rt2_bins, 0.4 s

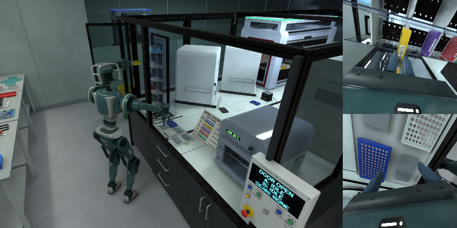R 443 -371 67, -1 1 -100, -100 3 1, 94. L 518 94 656, 86 -52 0, 0 0 -100, 13. Base. Camera -1261 -1384 1254, 77 43 -48, 49 -87 0

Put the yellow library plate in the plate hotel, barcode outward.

0 158 109 127 127 128 68 37 162 97 131 128 128 128 238 128 128 128
